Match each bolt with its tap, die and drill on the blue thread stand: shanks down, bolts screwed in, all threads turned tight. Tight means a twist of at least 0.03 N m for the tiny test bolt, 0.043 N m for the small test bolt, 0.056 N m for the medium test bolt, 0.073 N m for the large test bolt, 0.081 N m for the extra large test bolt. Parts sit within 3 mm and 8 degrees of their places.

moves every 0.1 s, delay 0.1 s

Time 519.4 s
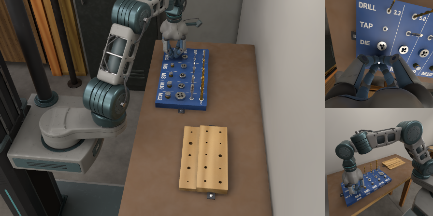C545 R513732562500600500435500424006t500488659i511500659m500513659r487500658e480651500

Ri492500495
R500501500500504500500m500490495
R500501500500523500500t500507496i491500495m500490495r509500495
R500501500500545500500t500508496i490500494m500488494r511500494
R500501500500556500500i489500494m500487493r512500494
R500501500500558500500t500509495i488500493m500486492r513500493e500500500
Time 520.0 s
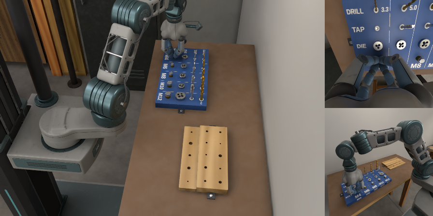C545 R513733562500600500414500449003t500490658i510500657m500512658r489500658e480650501

R500501500500558500500t500510495i487500493m500485492
R500501500500558500500i486500492m500484491r515500492
R500501500500558500500
R500501500500557500500
R500501500500557500500
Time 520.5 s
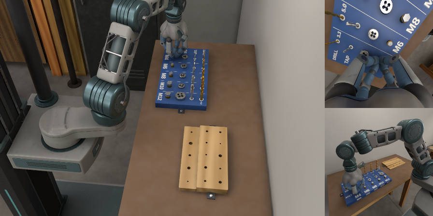C545 R513733562500600500413500550003t500490658i510500657m500512658r489500657e479649501

R500501501500558501500
R500501501500558501500
R500501500500558500500
R501501500500558500500
R501501500500558500500
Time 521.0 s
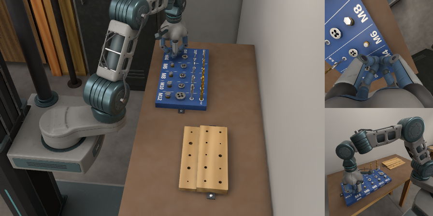C545 R513733562500600500499500600003t500490658i510500657m500511658r489500657e478648502

R501501500500558500500
R501501500500558500500
R501501500500558500500e501501501
R501501500500558500500
R501501500500558500500
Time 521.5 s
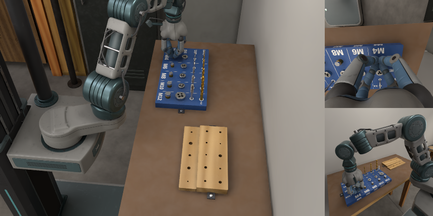C545 R513733562500600500586500551003t500490658i510500657m500511658r489500657e478647503

R501501500500558500500
R501501500501557500500
R501501500501557500500
R501501500500558500500
R501501500500558500500
